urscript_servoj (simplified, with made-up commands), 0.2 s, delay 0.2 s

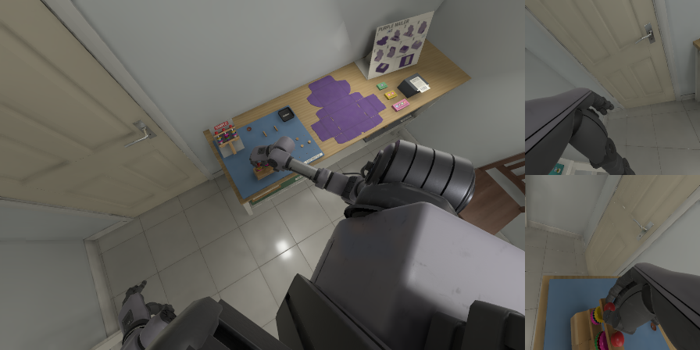R joints -14 17 95 31 -47 -23, 381 -334 982, -2 1 -100, 95 31 -1, 10, tips 14 35 124, 22 60 125, 5 59 124, -12 43 56, -28 40 51. L joints -14 6 128 4 -77 4, 390 290 1165, 0 0 -100, -100 0 0, 96, tips 15 12 123, 26 -105 124, 5 -106 125, -16 -106 122, -40 -102 103. Torso joints 776. Base. Camera 187 -45 1861, 16 -27 -95, -86 -51 0
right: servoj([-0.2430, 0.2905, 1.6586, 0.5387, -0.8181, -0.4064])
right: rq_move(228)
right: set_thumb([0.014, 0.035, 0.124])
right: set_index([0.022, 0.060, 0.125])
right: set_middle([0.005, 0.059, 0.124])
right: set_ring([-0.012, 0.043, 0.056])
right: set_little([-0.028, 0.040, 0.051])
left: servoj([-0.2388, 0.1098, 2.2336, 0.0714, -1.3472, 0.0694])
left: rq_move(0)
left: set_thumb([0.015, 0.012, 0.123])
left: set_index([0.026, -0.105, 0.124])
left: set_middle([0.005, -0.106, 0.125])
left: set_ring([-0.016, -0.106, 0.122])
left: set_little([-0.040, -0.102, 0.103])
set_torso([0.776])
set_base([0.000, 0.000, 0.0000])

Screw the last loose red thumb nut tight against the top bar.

right: servoj([-0.2389, 0.0357, 1.5619, -0.4046, -0.8016, 0.7543])
right: rq_move(255)
right: set_thumb([0.017, 0.051, 0.118])
right: set_index([0.021, 0.051, 0.122])
right: set_middle([0.005, 0.052, 0.121])
right: set_ring([-0.012, 0.042, 0.056])
right: set_little([-0.027, 0.040, 0.051])
